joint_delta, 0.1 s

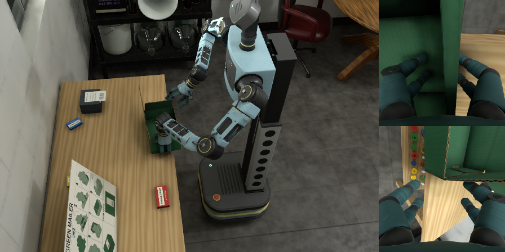R joints 14 58 -69 134 -6 -67 71, 363 -150 869, 62 11 -77, 76 16 63, 69, tips 18 -43 131, 19 42 131, -19 43 131, -19 -43 131. L joints 45 28 -75 86 52 -78 -33, 438 102 797, 0 -3 -100, -2 100 -3, 46, tips 19 29 131, 19 -33 132, -19 -30 131, -19 30 131. Torso joints 777. Base. Camera 468 1278 2395, -8 -63 -77, -99 12 1

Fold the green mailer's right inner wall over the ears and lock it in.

R632578486456789693194495t500503500i500496500m500496500r500503500 L499494491489489498501484t500499500i500513499m500496500r500500500 B500500500
